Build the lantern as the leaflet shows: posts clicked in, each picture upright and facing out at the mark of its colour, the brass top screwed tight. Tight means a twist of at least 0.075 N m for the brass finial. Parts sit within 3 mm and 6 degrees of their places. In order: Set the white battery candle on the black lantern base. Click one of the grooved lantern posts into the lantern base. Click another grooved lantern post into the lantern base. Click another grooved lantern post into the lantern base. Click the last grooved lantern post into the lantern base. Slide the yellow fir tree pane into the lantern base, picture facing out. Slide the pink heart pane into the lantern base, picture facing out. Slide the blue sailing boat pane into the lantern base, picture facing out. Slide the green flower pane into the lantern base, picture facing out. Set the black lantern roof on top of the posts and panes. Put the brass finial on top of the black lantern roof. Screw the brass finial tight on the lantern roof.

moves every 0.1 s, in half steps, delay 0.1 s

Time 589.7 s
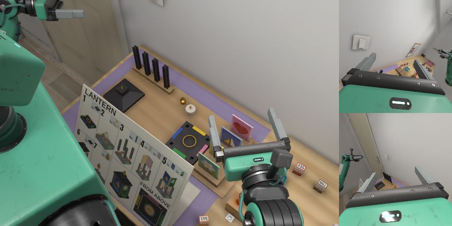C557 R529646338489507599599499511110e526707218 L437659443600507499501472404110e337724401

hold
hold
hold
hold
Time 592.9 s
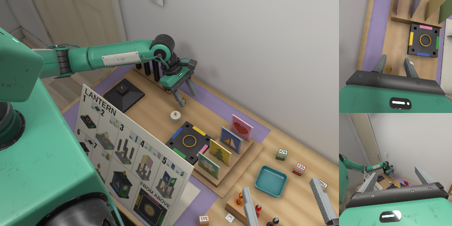C557 R541645301489507599599499511110e503715209 L508746416537587466432500426052e397717442

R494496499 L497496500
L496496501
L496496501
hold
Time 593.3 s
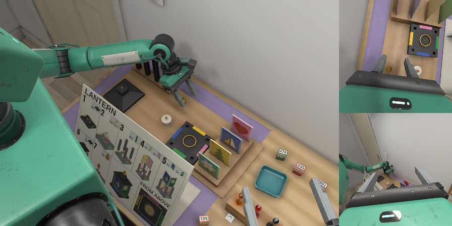C557 R541645301489507599599499511110e503715209 L508746416537587466432500426052e396717442

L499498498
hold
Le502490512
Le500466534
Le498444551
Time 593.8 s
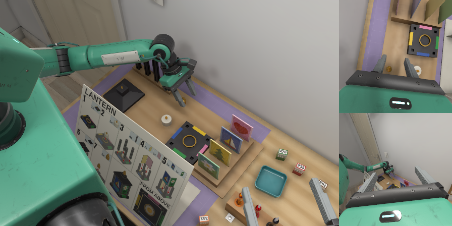C557 R541645301489507599599499511110e504715209 L508745416537587466432500426052e396716443

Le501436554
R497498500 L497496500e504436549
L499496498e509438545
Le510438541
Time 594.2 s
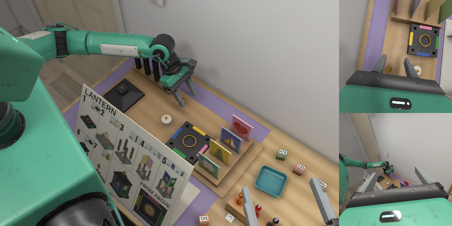C557 R541645301489507599599499511110e503715209 L508745416537587467432500426052e396703453

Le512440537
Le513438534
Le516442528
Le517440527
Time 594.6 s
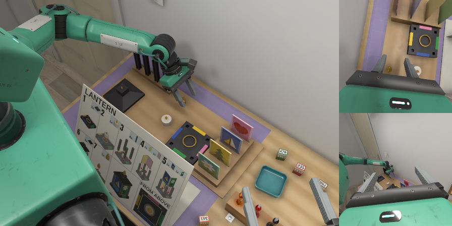C557 R541645301489507599599499511110e504715209 L508745416537587467432500426052e399690462

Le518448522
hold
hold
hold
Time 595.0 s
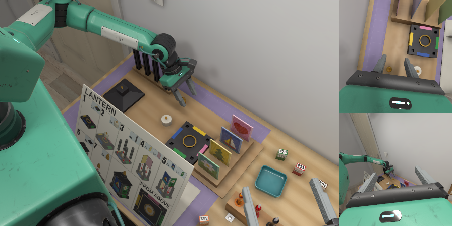C557 R541645301489507599599499511110e504715209 L508745416537587467432500426052e401680466

L490494482497500497500
L481490464494500492500
L461492450490500488500
L441496445483502483500e435502500
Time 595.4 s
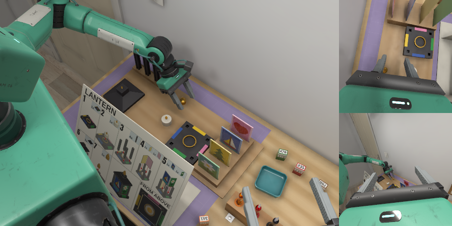C557 R541645301489507599599499511110e504715209 L505744411540584464432500426052e399681466

L423502460481500480500e411492499
L418504485481500480500
L430502504486500483500
L453500513491500489500
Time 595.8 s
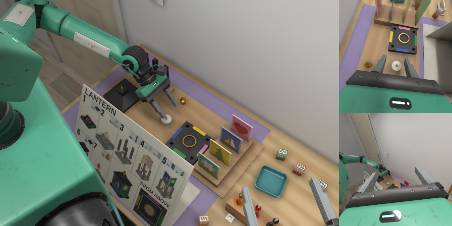C557 R541645301489507599599499511110e503714209 L489745405551572453432500426052e381679466

L476500509
hold
hold
L499498498499500498500
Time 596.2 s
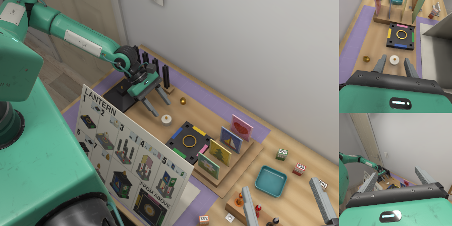C557 R541645301489507599599499511110e503714209 L485745406553569451432500426052e374677465

hold
hold
hold
hold
L500500497
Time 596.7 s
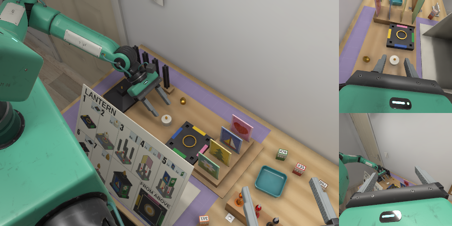C557 R541645301489507599599499511110e503714209 L485745406554569451433500426052e373677465

L499500496
hold
hold
hold
L503514495
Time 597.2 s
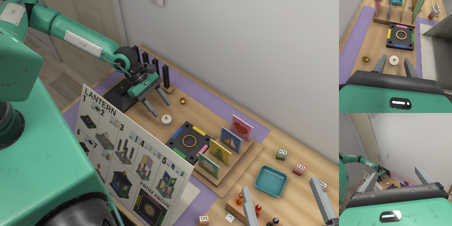C557 R541645301489507599599499511110e503714209 L485745406554569451433500426052e374677465

L509532490501500502497
L513546487
L513550487
L508546491
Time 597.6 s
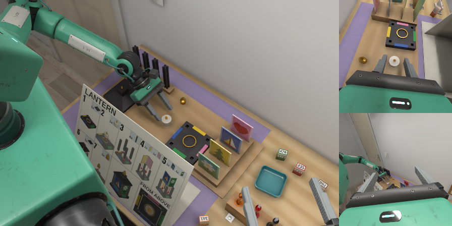C557 R541645301489507599599499511110e503714209 L487751404553569451432500426049e377681464

L505534493
L502518496
hold
hold
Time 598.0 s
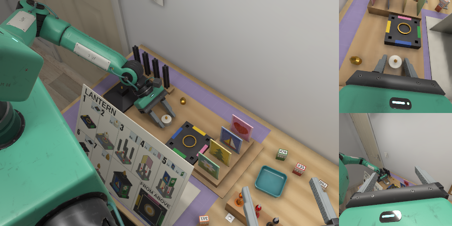C557 R541645301489507599599499511110e503714209 L488759403553569451432500426049e380686463

L497498500500500500460
L497498500500500500460
L500498500500500500460
L500500500500500500490
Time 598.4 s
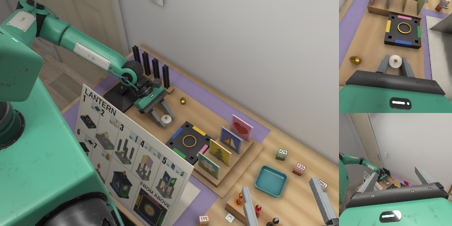C557 R541645301489507599599499511110e503714209 L488759403553569451432500426035e380686463

L499500498502500499490
L497500500502500499490
hold
hold
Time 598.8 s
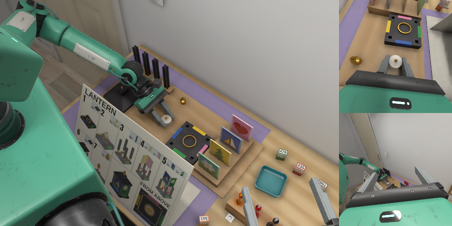C557 R541645301489507599599499511110e503714209 L488759403553569452432501426035e380686463

hold
hold
L500482497
L504464492
L518448477e519490507
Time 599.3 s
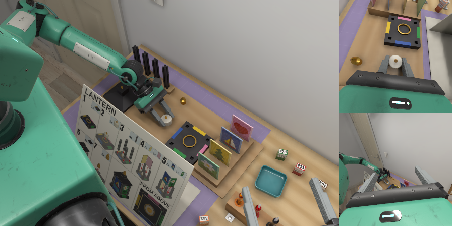C557 R541645301489507599599499511110e503714209 L489757402553570452432500426035e379685463

L534442459
L547454440
L553472432
L555496431
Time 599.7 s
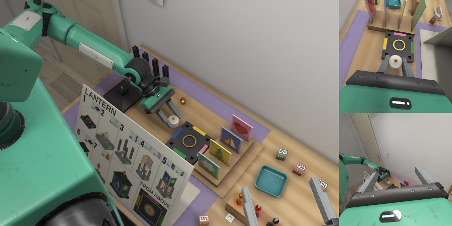C557 R541645301489507599599499511110e504714209 L497747393553570452432500426035e386686463

L553512435499500498500
L540518448
L526516465
L512508483e523508494
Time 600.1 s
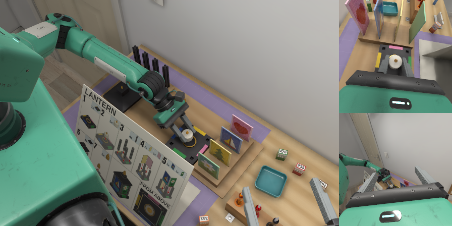C557 R541645301489507599599499511110e504714209 L507750381553569451432500427035e400696458

Le511498501
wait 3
L497498500
L496498501
hold
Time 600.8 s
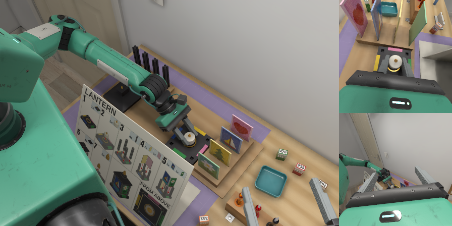C557 R541645301489507599599499511110e504715209 L508750379553569451432500426035e402698457

hold
hold
L498506501
L500514503
L498516501
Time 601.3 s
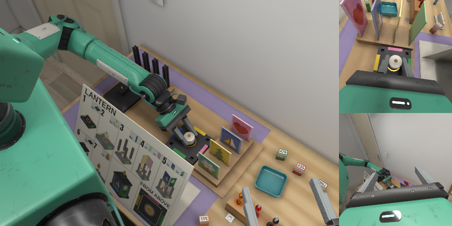C557 R541645301489507599599499511110e504715209 L508751379553569451432500426035e402698457

L497514500
L497508500
hold
hold
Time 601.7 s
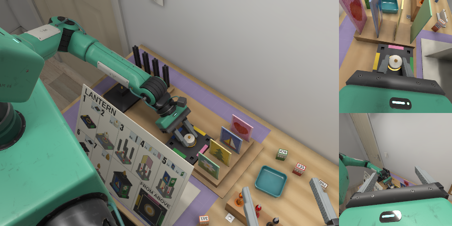C557 R541645301489507599599499511110e504715209 L508754380553569451432500426035e402699457

L497500500500500500515
hold
hold
hold
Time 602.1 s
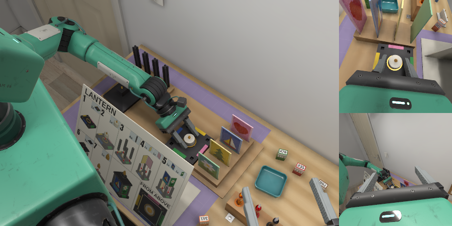C557 R541645301489507599599499511110e504715209 L508754380553569451432500426050e402699457

L498494501
L492478506
L483458514
L471440524
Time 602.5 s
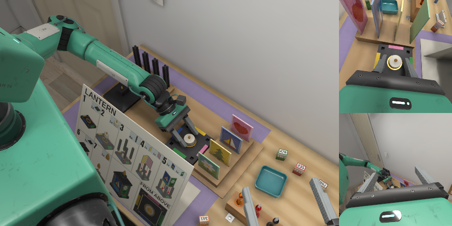C557 R541645301489507599599499511110e504715209 L507751381553569451432500426050e401698457

L461432535
L444444552
L430460566500500500496
L422472572e407426523
